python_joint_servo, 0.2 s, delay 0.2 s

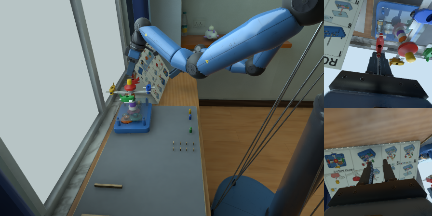R joints 13 11 89 32 -63 -44, 647 -237 968, 67 33 -66, -44 90 0, 30. L joints -17 45 69 -14 -97 36, 719 78 1103, 34 15 -93, -39 92 0, 11. Torso joints 778. Base. Camera 132 819 1502, 41 -73 -55, -88 -47 -4
right.servo_j([0.225, 0.199, 1.554, 0.564, -1.098, -0.775])
right.gripper.move(0.030)
left.servo_j([-0.293, 0.786, 1.212, -0.242, -1.695, 0.621])
left.gripper.move(0.011)
torso.move(0.778)
base.move(0.000, 0.000, 0.000)

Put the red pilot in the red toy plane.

right.servo_j([0.225, 0.199, 1.553, 0.564, -1.098, -0.775])
left.servo_j([-0.293, 0.781, 1.207, -0.242, -1.685, 0.624])
left.gripper.move(0.000)
